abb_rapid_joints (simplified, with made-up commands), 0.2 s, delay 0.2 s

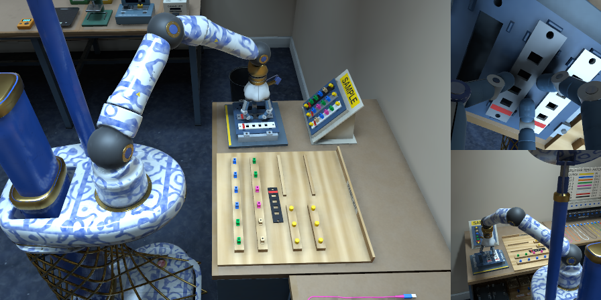R joints -66 53 -38 81 35 58 108, 461 374 61, 0 0 -100, 5 -100 0, 26, tips 0 -22 145, 17 11 145, -17 11 144. Torso joints 535. Base. Camera 349 -694 962, 0 70 -71, 100 -1 -1
MoveAbsJ [-66.3,52.6,-37.9,81.0,34.8,58.3,107.9], v10, fine, tool0;
g_MoveTo 26.2;
Set_thumb [0.0,-22.4,145.4];
Set_index [17.1,11.3,144.6];
Set_middle [-16.9,11.5,144.3];
Set_torso [535.2];
Set_base [0.0,0.0,0.0];

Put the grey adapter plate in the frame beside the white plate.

MoveAbsJ [-66.2,52.7,-37.9,81.0,34.8,58.2,107.9], v10, fine, tool0;
g_MoveTo 47.1;
Set_thumb [0.0,-33.4,146.8];
Set_index [26.1,15.4,146.6];
Set_middle [-26.9,15.5,146.3];
Set_base [0.1,-0.2,0.0];
